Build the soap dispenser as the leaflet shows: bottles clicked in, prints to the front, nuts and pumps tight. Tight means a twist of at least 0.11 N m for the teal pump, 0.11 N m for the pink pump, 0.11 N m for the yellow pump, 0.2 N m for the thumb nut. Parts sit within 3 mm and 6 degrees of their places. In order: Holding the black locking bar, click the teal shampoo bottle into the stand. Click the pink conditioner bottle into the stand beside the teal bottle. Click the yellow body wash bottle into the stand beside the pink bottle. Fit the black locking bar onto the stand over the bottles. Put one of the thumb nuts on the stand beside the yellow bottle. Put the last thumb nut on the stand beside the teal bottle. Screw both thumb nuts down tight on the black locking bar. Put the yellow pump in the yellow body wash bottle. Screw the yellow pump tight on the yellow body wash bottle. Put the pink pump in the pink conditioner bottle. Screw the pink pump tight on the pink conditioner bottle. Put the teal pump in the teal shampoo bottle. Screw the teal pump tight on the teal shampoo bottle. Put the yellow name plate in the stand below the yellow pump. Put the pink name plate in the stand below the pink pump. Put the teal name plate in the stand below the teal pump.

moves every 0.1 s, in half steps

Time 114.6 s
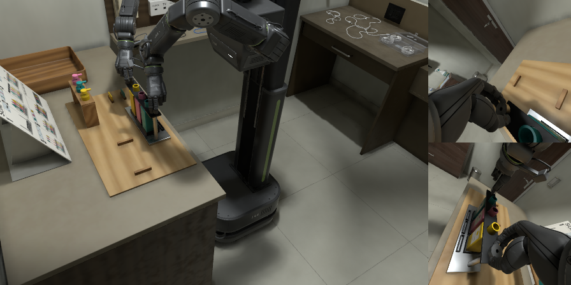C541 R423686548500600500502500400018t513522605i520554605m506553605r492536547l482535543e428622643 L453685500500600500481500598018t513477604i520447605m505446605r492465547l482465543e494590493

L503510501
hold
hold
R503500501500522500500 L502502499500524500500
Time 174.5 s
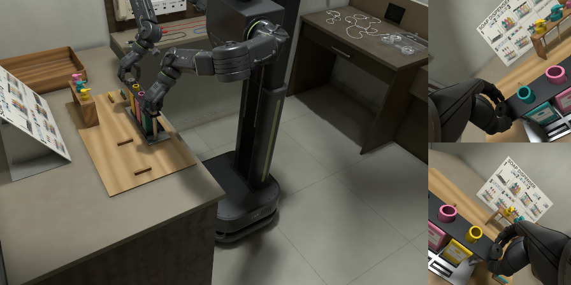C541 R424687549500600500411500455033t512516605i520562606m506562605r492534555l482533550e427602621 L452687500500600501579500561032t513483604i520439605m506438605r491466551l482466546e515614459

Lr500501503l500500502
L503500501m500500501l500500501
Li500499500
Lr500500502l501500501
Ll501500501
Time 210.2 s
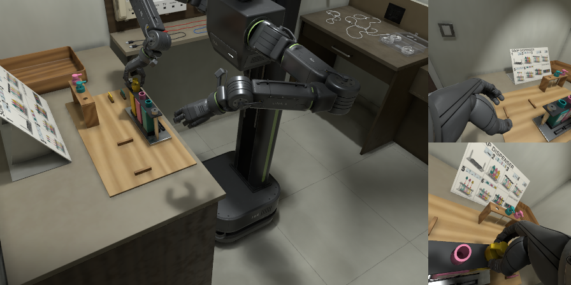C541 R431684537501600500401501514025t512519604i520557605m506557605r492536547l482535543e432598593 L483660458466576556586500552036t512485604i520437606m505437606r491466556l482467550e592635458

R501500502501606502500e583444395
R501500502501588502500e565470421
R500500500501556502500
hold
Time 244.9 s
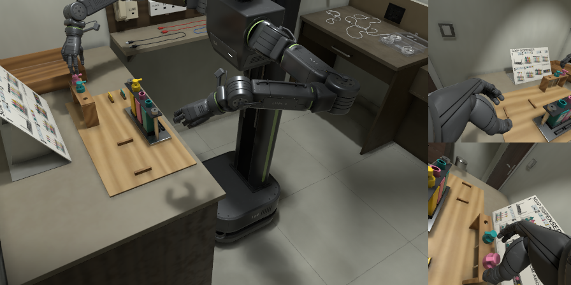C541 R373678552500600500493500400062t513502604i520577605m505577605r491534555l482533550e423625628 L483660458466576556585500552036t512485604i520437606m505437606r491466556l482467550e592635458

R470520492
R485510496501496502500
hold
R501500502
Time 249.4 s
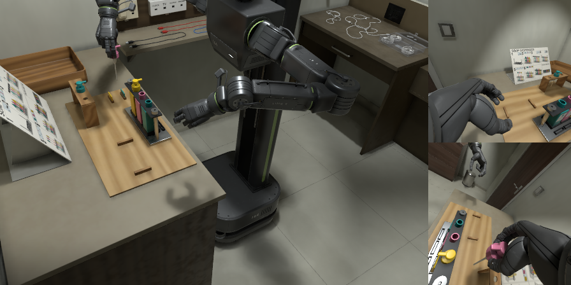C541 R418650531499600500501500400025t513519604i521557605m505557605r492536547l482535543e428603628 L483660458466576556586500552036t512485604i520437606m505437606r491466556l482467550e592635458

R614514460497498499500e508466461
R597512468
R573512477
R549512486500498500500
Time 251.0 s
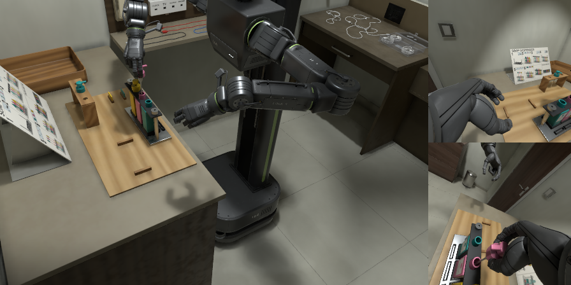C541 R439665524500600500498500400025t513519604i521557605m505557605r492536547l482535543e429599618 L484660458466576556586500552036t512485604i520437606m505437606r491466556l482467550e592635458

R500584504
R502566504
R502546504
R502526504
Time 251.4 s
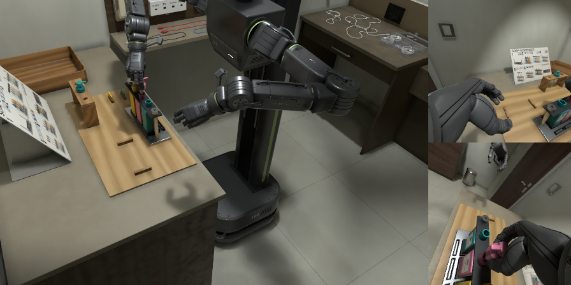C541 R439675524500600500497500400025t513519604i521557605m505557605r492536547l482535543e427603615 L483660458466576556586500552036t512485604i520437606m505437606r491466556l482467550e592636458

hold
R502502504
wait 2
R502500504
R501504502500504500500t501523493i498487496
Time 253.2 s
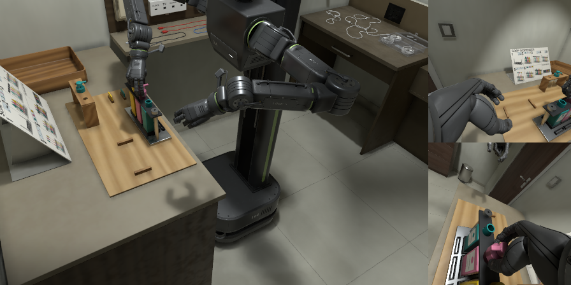C541 R439683524500600500491500400025t512519604i521557605m505557605r492536547l482535543e425607613 L484660458466576556586500552036t512485604i520437606m505437606r491466556l482467550e592636458

R502510504t503524492
R502510504
R502510504
R502498504
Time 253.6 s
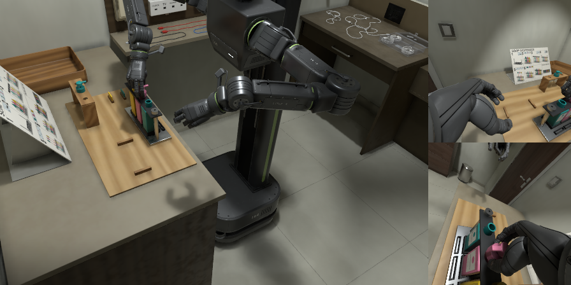C541 R439684524500600500492500400025t512519604i521556605m505557605r492536547l482535543e425607613 L484660459466576556586500552036t512485604i520437606m505437606r491466556l482467550e592635458

hold
hold
hold
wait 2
R502500504
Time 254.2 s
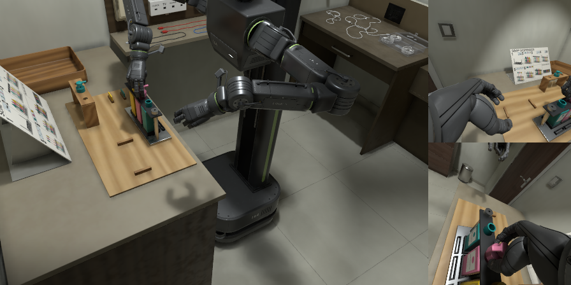C541 R439684524500600500492500400025t512519604i521556605m505557605r492536547l482535543e425607613 L483660458466576556586500552036t512485604i520437606m505437606r491466556l482467550e592635458

R502502504500506500500
R502502504500526500500
R502502504500552500500
R500502504500578500500
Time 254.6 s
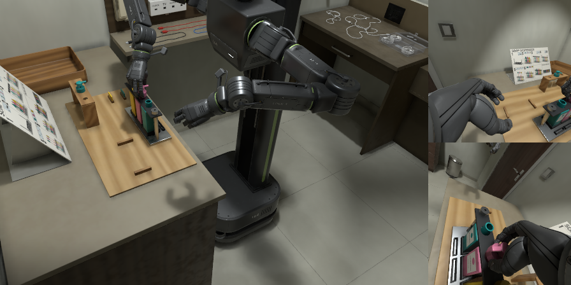C541 R439684524500600501473501404025t512520604i521556605m505558605r492536547l482535543e425608613 L484660458466576556586500552036t512485604i520437606m505437606r491466556l482467550e592635458

R500502504498598501500t505523493m500488496e498520457
R499502503499612503500
R500502504499616503500e517490408
R502502504501616502500e535460391
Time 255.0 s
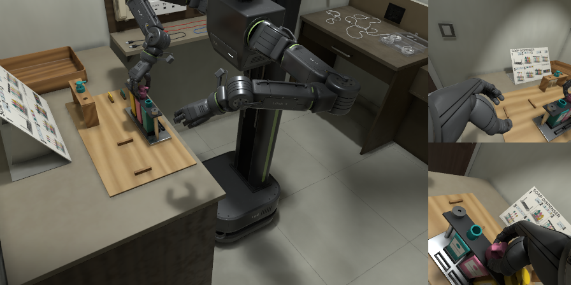C541 R439684524501600500421501439025t513519604i521557605m506558605r492536547l482535543e425610603 L484660458466576556586500552036t512485604i520437606m505437606r491466556l482467550e592635458

R502502504501616502500e558430378
R502502504501618502500e581416371
R500502504501620502500e600418374
R500500504501622502500e590448390
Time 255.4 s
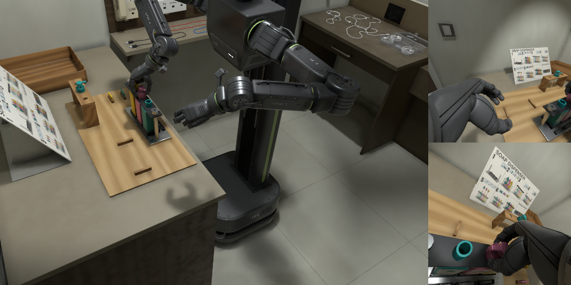C541 R439684524501600500400501504025t514519604i521557605m506557605r492536547l482535542e437597583 L484660458466576556586500552036t512485604i520437606m505437606r491466556l482467550e592635458

R500500504501620502500e568484410
R502500504501608502500e553500429
R502500504501588502500e546502443
R502500504500556500500
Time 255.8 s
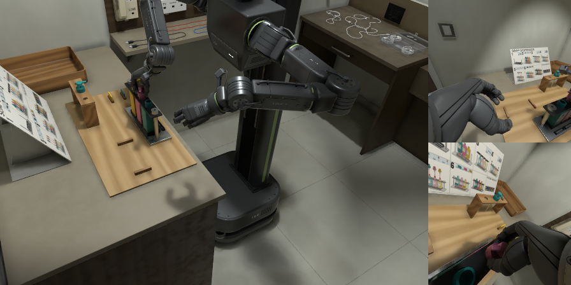C541 R439684524500600501420500560025t514519604i521556605m506557605r492536547l482535543e447595570 L483660458466576556586500552036t512485604i520437606m505437606r491466556l482467550e592635458

hold
hold
hold
hold
Rt501518495i498491497m499492497
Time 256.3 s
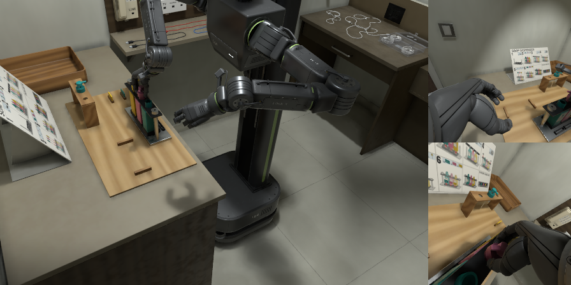C541 R439684524500600500424500565025t514519604i521556605m506557605r492536547l482535542e449595568 L484660458466576556586500552036t512485604i520437606m505437606r491466556l482467550e592635458

R501500502500498500500t500506499i499497499m500497499
R501500502500496500500t500499500i500501500m500501500
Rt500499500i500501500
R501498502500496500500t500498500i500502500m500502500
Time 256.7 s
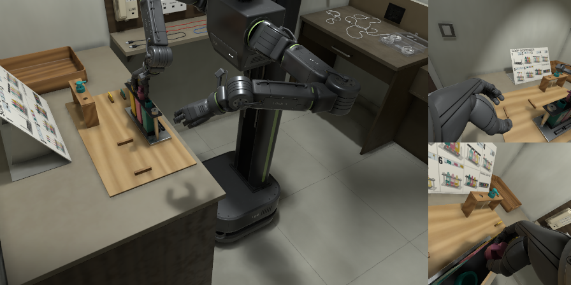C541 R439684524500600501423500564029t514517604i521558605m505558605r492536547l482535542e449595568 L484660458466576556586500552036t512485604i520437606m505437606r491466556l482467550e592635458

R503494501500492500500t500498500i500502500m500502500
R503492501500472500500t500495500i500506500m500506500r500499501l500500501e489498514
R504490503498450501500t499493500i500508500m500508500r500498503e472502531
R504492503498420501500t499495500r500499505l500499503e471490542
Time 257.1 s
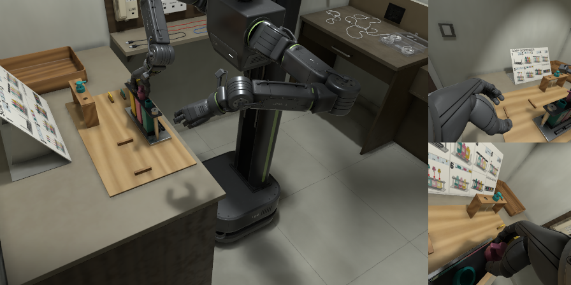C541 R439683524500600501415500553038t514513605i521564605m505564605r492535548l481535543e447594570 L484660458466576556586500552036t512485604i520437606m505437606r491466556l482467550e592635458

R502496504498400501500t499498500i499504500r500499504l501498505e477476550
R502498504500386500500
R505500506500382500500r500500502l500500502e444508584
R503498505500380500500r500500502l500500501e429526602
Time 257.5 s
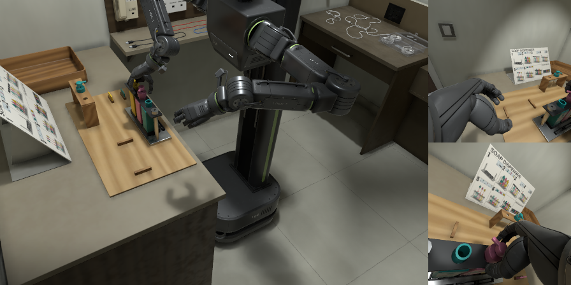C541 R439683524500600500400500501044t513511605i520567605m505568605r492534552l482533548e442591581 L484660458466576556586500552036t512485604i520437606m505437606r491466556l482467550e592635458

R500498504500382500500l500500501
R498498505499382498500r500500502e446528607
R501500506499382498500r500500502l500500501e449540612
R500498504497384499500l500500501e453552608
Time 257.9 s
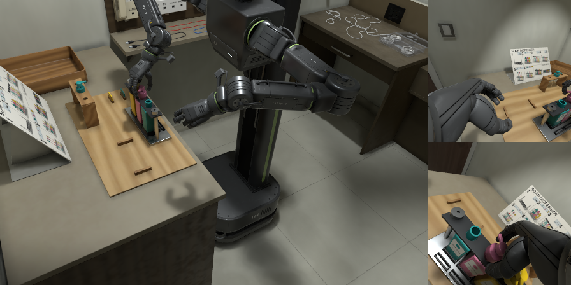C541 R439683524500600501424501435044t513511605i520567605m505568605r492534554l482533549e431596599 L483660459466576556586500552036t512485604i520437606m505437606r491466556l482467550e592635458

R498498505498390501500e462556593
R495498504497406499500l501500501e474548567
R497500504497424499500e482540546
R496500502497444499500
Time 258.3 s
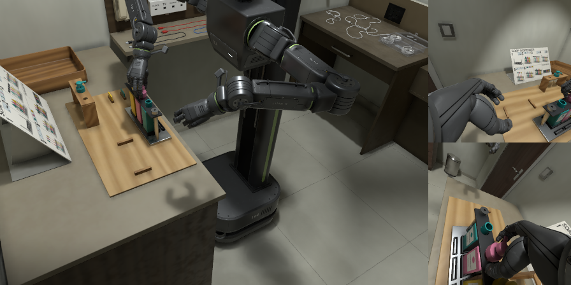C541 R439683525500600501482501402045t513511605i520568605m505568605r492534555l482533550e426604612 L483660458466576556586500552036t512485604i520437606m505437606r491466556l482467550e592635458

R498498501497458499500e493518514
R500498500497474499500
hold
R499500503500496500500
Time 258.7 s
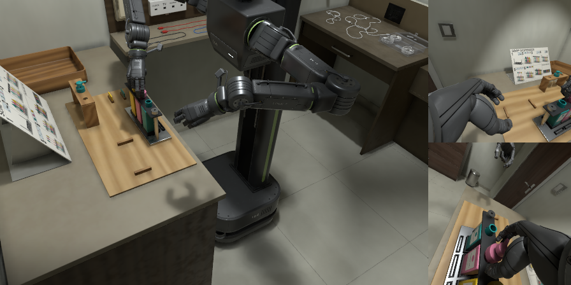C541 R439683524500600499502499400044t513511605i520568605m505568605r492534556l483533550e425607614 L484660458466576556586500552036t512485604i520437606m505437606r491466556l482467550e592635458

hold
hold
hold
R501500502500502500500t500505500i500495500m500495500
R501502502
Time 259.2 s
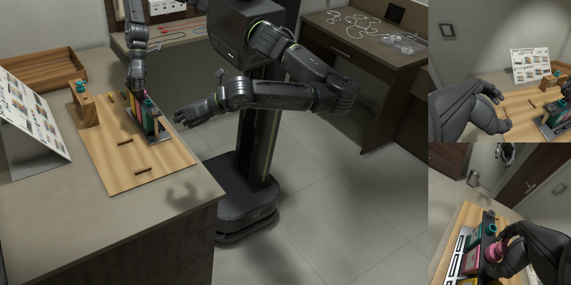C541 R439683524500600500502500400043t513511605i520567605m505567605r492534556l483533550e425607614 L484660458466576556586500552036t512485604i520437606m505437606r491466556l482467550e592635458

R502504499500504500500i500495500m500495500
R502504499500508500500t500504500i500495500m500495500
R501504502500522500500t499504500i500495500m500496500
R502502504500542500500t499504500
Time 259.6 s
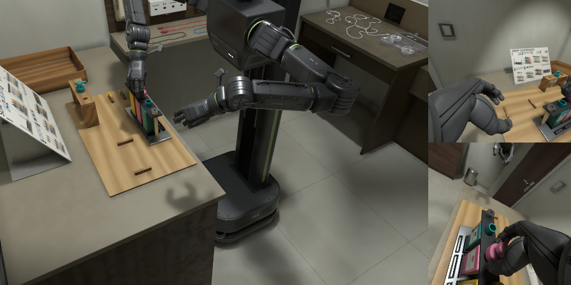C541 R439684524500600500496500400031t513517605i520560605m505560605r492534556l483533550e425607613 L483660458466576556586500552036t512485604i520437606m505437606r491466556l482467550e592635458

R502500504500562500500t500506499i500497499m500497499
R501498502498580501500t502523493i499489497m499488496r500500498l500500499
R499500503498594501500t505537483i498481493m499481491l500500498
R498498501498604501500t505536483i498481493m499481491r500500497e502512439
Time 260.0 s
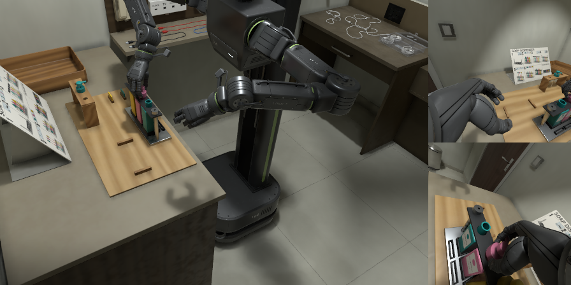C541 R439684524500600501455501411026t512521604i520559605m505559605r492534554l482533549e424611611 L484660458466576556586500552036t512485604i520437606m505437606r491466556l482467550e592635458

R498498501498606501500t504533486i498482494m500482492l500500498e513492419
R501498502501604502500t503528489i497485496m500485495r500500498l500500498e529460402
R501498502501606502500t502522493i498488498m500489497r500500498e551430388
R501498502501608502500t502516496i498492499m499492498r500500498l500500498e572416380
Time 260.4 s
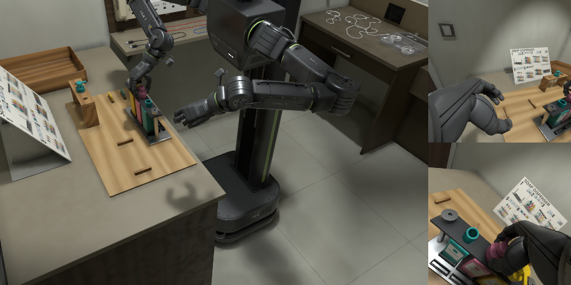C541 R439684524501600500411501454025t512520604i520558605m505558605r492534552l482533547e428606596 L483660458466576556586500552036t512485604i520437606m505437606r491466556l482467550e592635458

R500498504501610502500t502511497i499494499m500494498r500500498e586418382
R498498505501612502500t502508499i499495499m500495499r500500498l500501498e591434389
R498498505501614502500t501506499i499496499m500496499r500500498e574468408
R500498504500610500500t500505499i499497499m500498499r500501499e556494425
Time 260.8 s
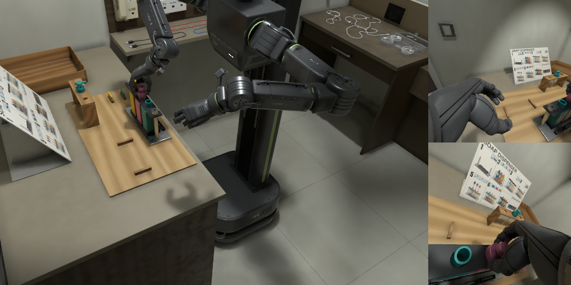C541 R439684524500600500400500510027t513519605i520558605m505558605r492534550l482534545e442595577 L484660458466576556586500552036t512485604i520437606m505437606r491466556l482467550e592635458

R502498504500596500500t500505499i499499500m500499500e545502441
R502498504500578500500t500504500r499501501l500500501e543498451
R502498504500550500500t500506499i500498500
Rt500509498i500496499m500497499
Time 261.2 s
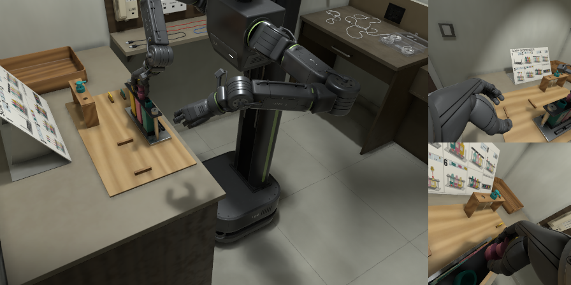C541 R439684524500600500423500563028t513518605i520559606m505558606r491535550l482534545e449594568 L483660458466576556586500552036t512485604i520437606m505437606r491466556l482467550e592635458

Rt500507499i500497499r500501500
Rt500505499m500498499
Rt500504499i499498499
Rt500506499r500500501
Rt500503500i500499500m500499500
R502498504500498500500t500501500i501500500m500499500r500499500
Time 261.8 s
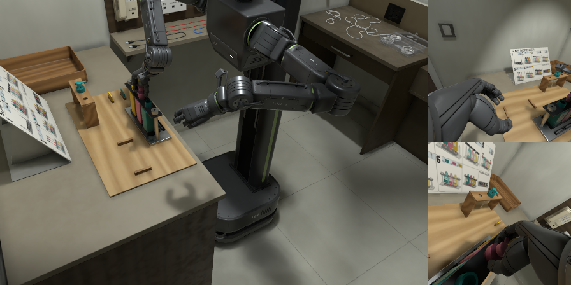C541 R439684524500600501425500566028t512518604i520558605m505558605r492535550l482534545e449595568 L483660458466576556586500552036t512485604i520437606m505437606r491466556l482467550e592635458

R502498504500484500500t500499500i500501500m500501500r500500499
R502496504500460500500t500498500i500502500m500502500e481502520
R504494503500432500500t500498500i500502500m500503500e467500538
R504492503498408501500t500497500i500503500m500503500e471484547
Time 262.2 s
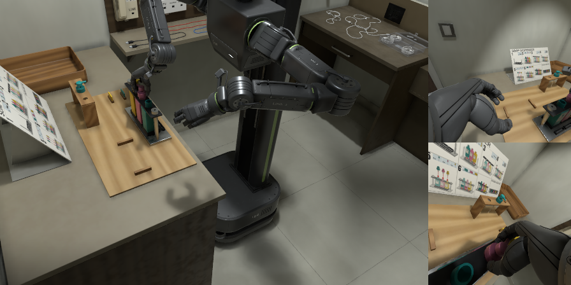C541 R439684524500600501410500543033t512516605i520561605m505561606r492535550l482534545e447594571 L484660458466576556586500552036t512485604i520437606m505437606r491466556l482467550e592635458

R504494503498392501500t500494500i500507500m500508500r500500502l500500501e472478557
R504496503500382500500t500495500l501499502e461488571
R504498505500380500500t500497500l501499503e436516594
R502498504500380500500r500500502l500499503e427532607
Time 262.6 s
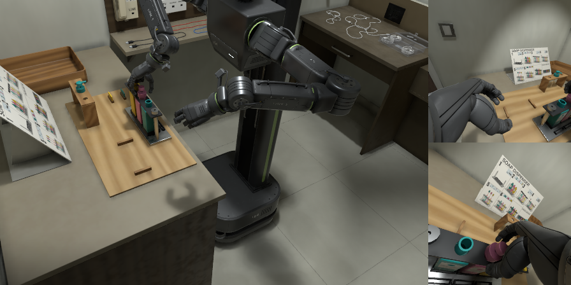C541 R439683524500600501403500475044t512511605i520567605m505568606r492535552l482533547e440592583 L484660458466576556586500552036t512485604i520437606m505437606r491466556l482467550e592635458

R500498504497380499500l500499502
R500498504497380499500r500500502e446534611
R500498504497380499500l500500501e457536606
R500500504500384500500e462546597
